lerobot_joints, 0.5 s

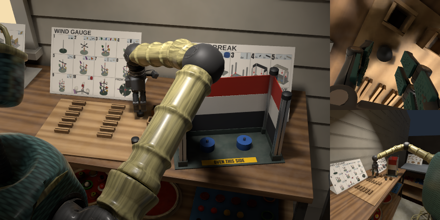R joints 115 8 56 83 121 66 -59, 796 108 68, 0 0 -100, -87 -50 0, 50. Torso joints 515. Base. Camera -322 -611 1040, 70 38 -61, 45 -89 -3
{"j1.pos": 114.5, "j2.pos": 8.0, "j3.pos": 55.7, "j4.pos": 82.8, "j5.pos": 121.0, "j6.pos": 65.9, "j7.pos": -59.5, "grip.pos": 45, "t1.pos": 514.6, "forward.pos": 0.0, "left.pos": 0.0, "turn_left.pos": 0.0}

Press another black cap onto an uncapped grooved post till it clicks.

{"j1.pos": 112.5, "j2.pos": 7.3, "j3.pos": 53.9, "j4.pos": 82.9, "j5.pos": 119.8, "j6.pos": 63.0, "j7.pos": -59.0, "grip.pos": 45, "t1.pos": 515.6, "forward.pos": 0.1, "left.pos": 0.0, "turn_left.pos": 0.0}
